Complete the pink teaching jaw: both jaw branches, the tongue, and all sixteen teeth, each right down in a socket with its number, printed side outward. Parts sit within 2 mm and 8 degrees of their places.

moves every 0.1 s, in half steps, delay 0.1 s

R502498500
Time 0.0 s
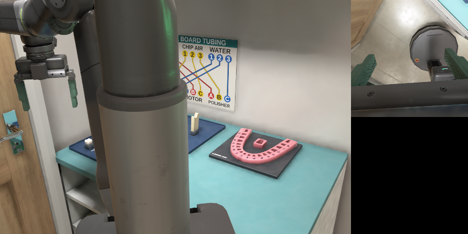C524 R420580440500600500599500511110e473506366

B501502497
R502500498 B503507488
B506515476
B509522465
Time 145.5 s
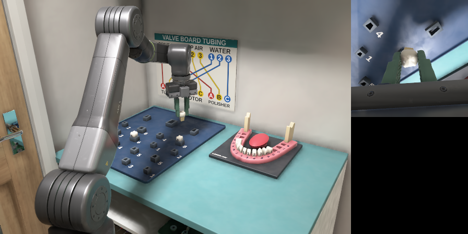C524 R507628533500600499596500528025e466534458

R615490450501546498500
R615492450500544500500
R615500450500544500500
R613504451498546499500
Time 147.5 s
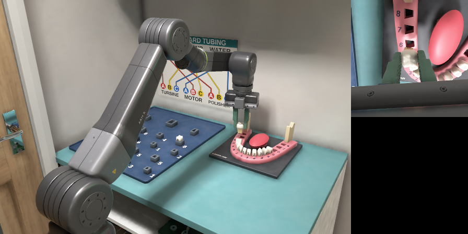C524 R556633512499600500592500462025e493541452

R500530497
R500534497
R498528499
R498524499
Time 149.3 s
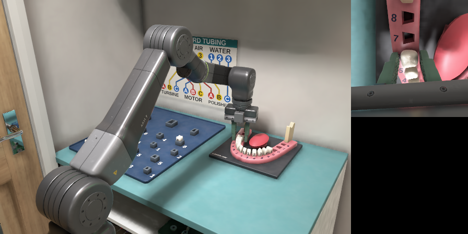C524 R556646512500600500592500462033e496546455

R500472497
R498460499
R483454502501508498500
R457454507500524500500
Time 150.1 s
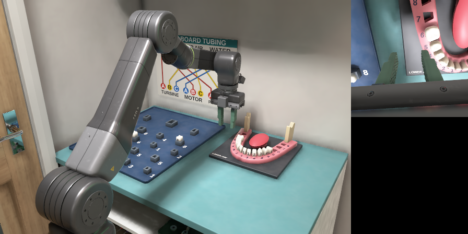C524 R538631516500600500574500433043e481533451

R379492523500564500500
R379494523500564500500
R379498526500564500500
R379500523502564501500
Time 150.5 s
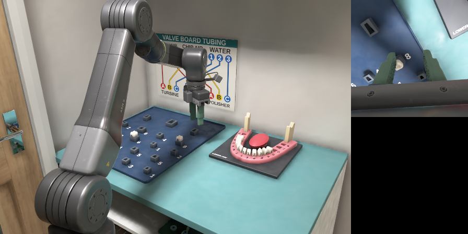C524 R511630521501600500534500406043e467528451

R379502523502564501500
R379506523502564501500
R380510524500564503500
R382514522499564502500
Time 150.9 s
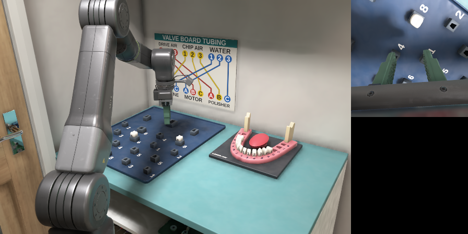C524 R483631527500600500485500401043e454526452

R389520520500560500500
R400526519502554501500
R426528514502540501500
R458528505502522501500
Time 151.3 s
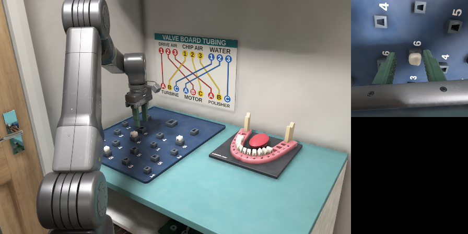C524 R462635532500600500448500415043e445528454

R483518499502510501500
R496506499
hold
hold
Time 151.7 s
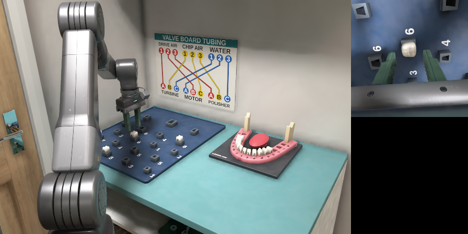C524 R456640533500600500439500421043e443530457

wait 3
R502498497
R504498495
hold
hold
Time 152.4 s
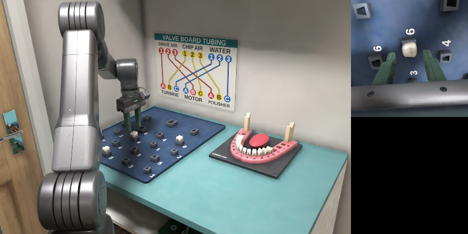C524 R456640533500600500439500421043e443530456

hold
R500510497
R500522497
R500528497
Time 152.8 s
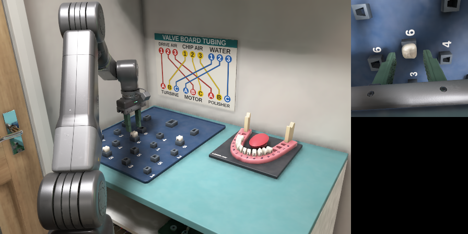C524 R456642533500600500439500421043e443531458

R500528497
R500522497
R500514497500500500460
R501506498500500500460
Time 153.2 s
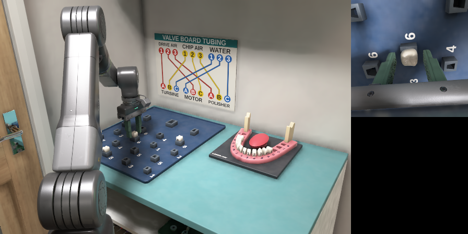C524 R456647533500600500439500421043e443533460

R501500498500500500460
R501498498500500500461
hold
hold
R500496497
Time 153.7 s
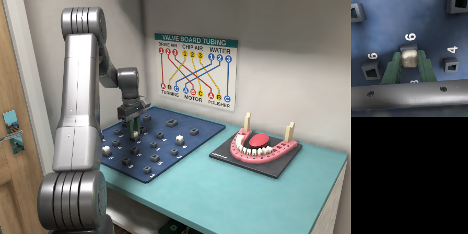C524 R456648533500600500439500421025e443533460

R500490497
R501482496
R501472496
R505464496
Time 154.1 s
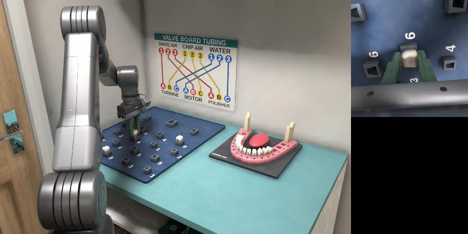C524 R456645533500600500439500421025e443532458

R527458491500492500500
R556456480500484500500
R586458470500474500500
R607466463500468500500
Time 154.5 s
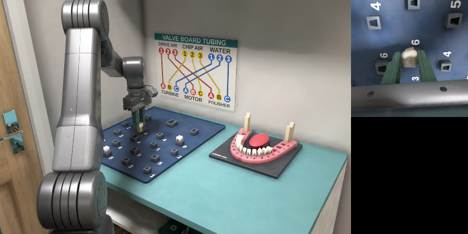C524 R465637530500600500446500416025e446528455

R616472461500466500500
R616476461500464500500
R617480459500462500500
R619484460500464497500
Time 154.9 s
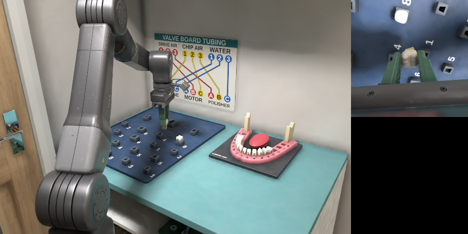C524 R494631521499600500475500403025e461525448

R619486460500464497500
R619486460500464500500
R619488460500464500500
R619490460500462500500
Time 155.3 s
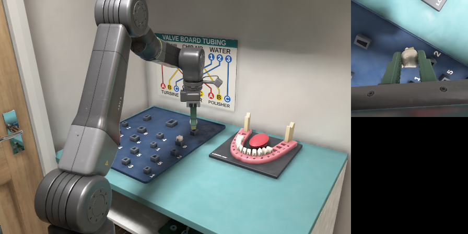C524 R521628512499600500502500400025e473526446

R619492460498462499500
R619494460500464497500
R617498459501464498500
R619498460500464500500
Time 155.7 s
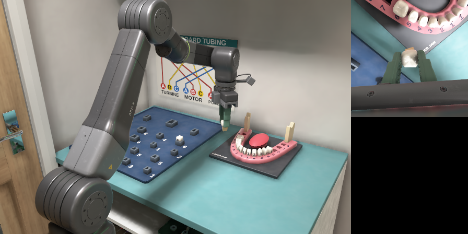C524 R544627505500600500527500404025e483529445

R618502462500464500500
R615506462500464500500
R607512463500466497500
R592518470500470497500
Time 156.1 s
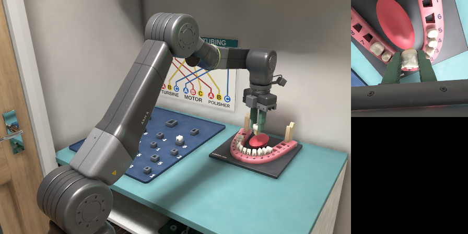C524 R571628496499600500553500415025e498538444

R559520480501480498500
R529520489500490500500
R509510495
R501502498
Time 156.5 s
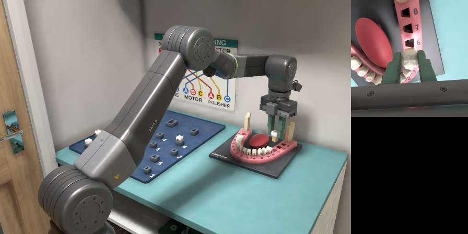C524 R582633493499600500563500423025e508546445

hold
hold
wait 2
R494498501
hold
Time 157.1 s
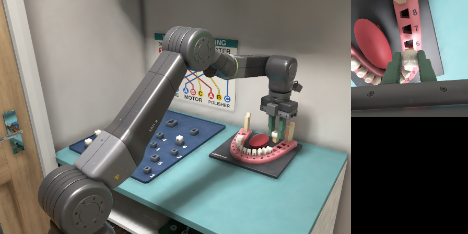C524 R582633493500600500563500423025e508546445

hold
hold
R498514499
R497530500
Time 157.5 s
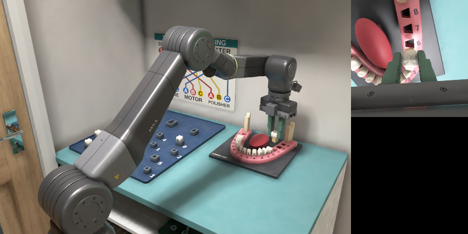C524 R582634493500600500563500423025e508546445

R497534500501500498500
R498530499
R498524499
R498520499
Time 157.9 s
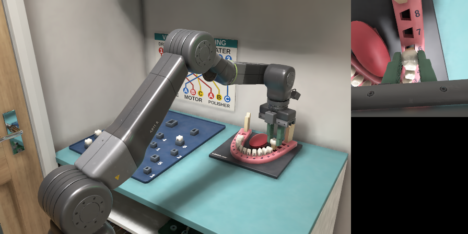C524 R582641493500600500563500423025e509548446

R498516499
R498514499
R498512499
R497510500
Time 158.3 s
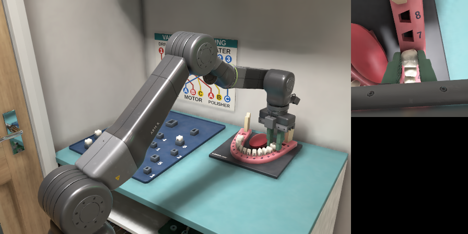C524 R582645493500600500563500423025e510550447

hold
R496500499
hold
hold
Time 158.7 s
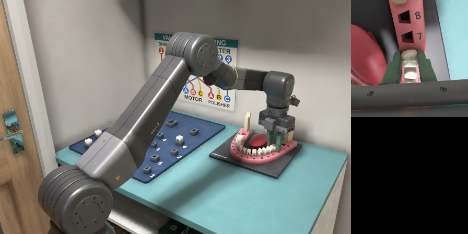C524 R582646493500600500563500423025e510550447

R497500500500500500510
R497500500500500500508
hold
hold
R498496499
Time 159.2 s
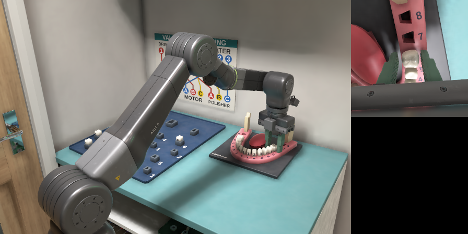C524 R582646493500600500563500423035e510550447

R498488496
R498476499
R498466499
R493458499500502500500
